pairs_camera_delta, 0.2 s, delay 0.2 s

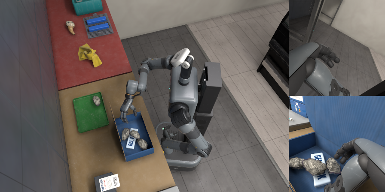R -92 149 1597, 30 83 47, -74 51 -44, 64, tips 17 7 124, 27 87 125, 6 87 125, -13 40 66. L 239 288 1981, 67 -24 70, 70 52 -49, 65, tips 17 -6 124, 27 -87 125, 6 -87 124, -13 -40 67. Base. Camera 2343, -2 -56 -83

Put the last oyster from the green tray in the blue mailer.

R: position x=-44 y=-77 z=+34 rotation rx=+0.3 ry=+3.5 rz=+5.3 grip=+1 thumb thumb_x=+0 thumb_y=+0 thumb_z=+0 index index_x=+0 index_y=+0 index_z=+0 middle middle_x=+0 middle_y=+0 middle_z=+0 ring ring_x=+0 ring_y=+0 ring_z=-1 | L: position x=+0 y=+0 z=+0 grip=+1 thumb thumb_x=+0 thumb_y=+0 thumb_z=+0 index index_x=+0 index_y=+0 index_z=+0 middle middle_x=+0 middle_y=+1 middle_z=+0 ring ring_x=+0 ring_y=+0 ring_z=+0 | base forward=+0 left=+0 turn_left=+0.0
